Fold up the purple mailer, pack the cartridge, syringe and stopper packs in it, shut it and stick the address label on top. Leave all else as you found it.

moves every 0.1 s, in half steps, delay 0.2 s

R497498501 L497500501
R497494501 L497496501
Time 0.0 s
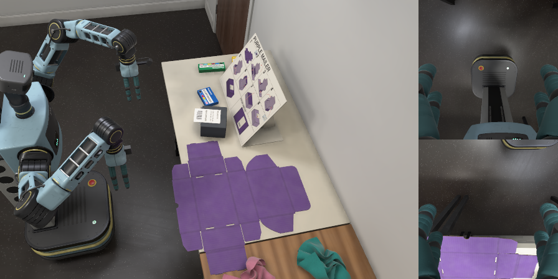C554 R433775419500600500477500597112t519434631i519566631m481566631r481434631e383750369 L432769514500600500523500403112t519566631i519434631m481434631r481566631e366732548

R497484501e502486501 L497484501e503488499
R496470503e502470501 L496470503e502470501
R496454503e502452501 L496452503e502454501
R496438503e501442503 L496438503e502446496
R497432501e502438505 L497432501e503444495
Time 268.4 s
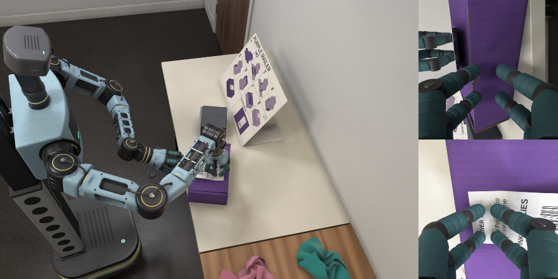C554 R520801437513599500401513507005t518489631i519510630m481510631r481489631e467750376 L486809444591541494459591502016t518516631i519484631m481484631r481517631e408784518

Ri500526506 L513510500
L509504500
hold
Rm500521505
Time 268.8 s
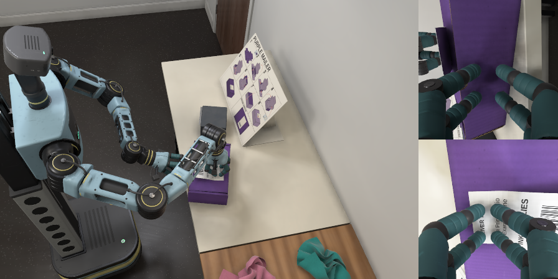C554 R520801437513599500401513507005t518489631i519510630m481511631r481489631e467750376 L488812444591541494459591502016t518516631i519484631m481484631r481517631e408785517

hold
Rm500521505
Rm500521505
R497526501m500521506
R497518501
R497514501i500526506
R497514501
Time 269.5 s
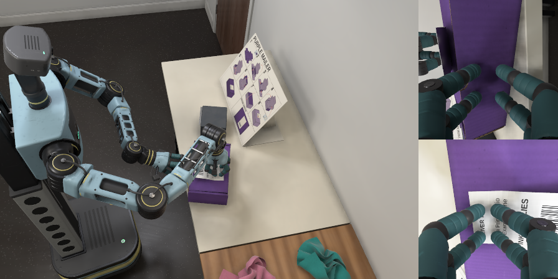C554 R520801437513599500401513507005t518489631i519510631m481511631r481489631e467750376 L488812444591541494459591502016t518516631i519484631m481484631r481517631e408785517

R496514500i500523505
R493512501i500521504 Li500499500
R487512500i500519503m500515502
R479512501i500517503m500513502
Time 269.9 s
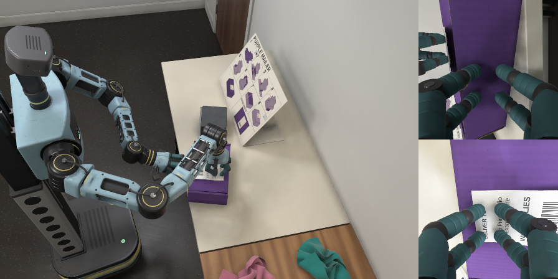C554 R521800437513599500401512507010t518489631i519515633m481515634r481489631e467750376 L489812444591541494459591502015t518516631i519485631m481484631r481517631e408785517

R472510502i500515502m500510501
R465510503i500513502m500508501 Li500498500m500499500
R462510504i500511502m500506500
R461508503i500508501m500502500
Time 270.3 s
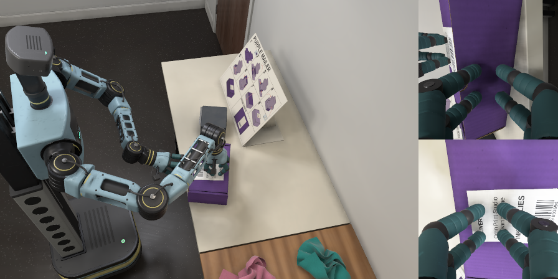C554 R519800437513599500401512507012t518489631i519518634m481519634r481489631e467750375 L489812444591541494459591502015t518516631i519485631m481484631r481517631e408785517

R461508503i500507501m500500499 Li500498501
R462508501i500505501m500497499 Lm500499500
R462506504i500504501m500496499
R462506504i500503501m500494499
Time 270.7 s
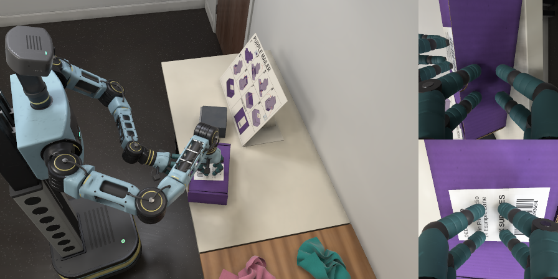C554 R513800437513599500401513507013t518489631i519519634m481521634r481489631e466750372 L489812444591541494459591502016t518516631i519484630m481484631r481517631e408785517

R462506504i500503500m500493498
R463506502i500502500m500493498
R465506503i500502500
R470504503i500502501
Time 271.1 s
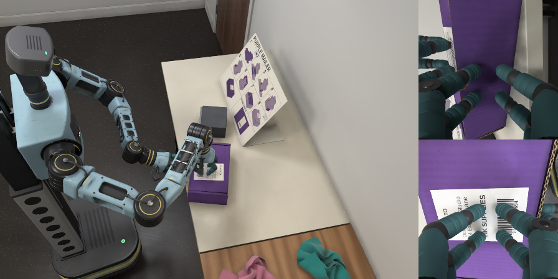C554 R507801438513599500401513507010t518489631i519515633m481516632r481489631e465751370 L489812444591541494459591502016t518516631i519484631m481484631r481517631e408785517

R477504502i500502501 Li500497501
Ri500502501
hold
Ri500503501
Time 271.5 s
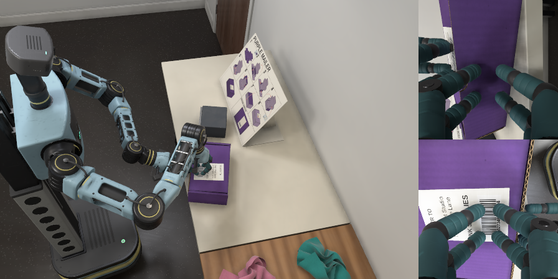C554 R503801438513599500401513507007t518489631i519513631m481511631r481489631e464751369 L489812444591541494459591502016t518516631i519484631m481484631r481517631e408785517

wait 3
R499506502
R499508502 Li500497502
hold
R500508500i500503502
R502508501
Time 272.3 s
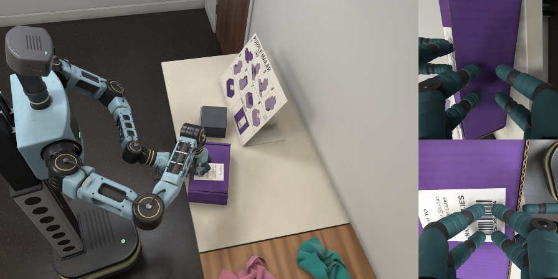C554 R502802438512599500401512507006t518489631i519511631m481511631r481489631e464751368 L489812444591541494459591502016t518516631i519484631m481484631r481517631e408785517

R509510500
R521510499i500504502
R530510499m500501501 Li500497500
R535510497i500503502 Li500499499
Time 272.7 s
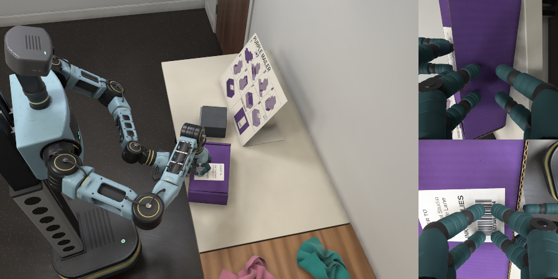C554 R502802438512599500401512507006t518489631i519511631m481511631r481489631e464751369 L488812444591541494459591502017t518516631i519483632m481484631r481517631e408785517

R538510496 Li500501499
R539512497i500500502 Li500502499
R540512495i500499501
R540510495i500498501m500499499
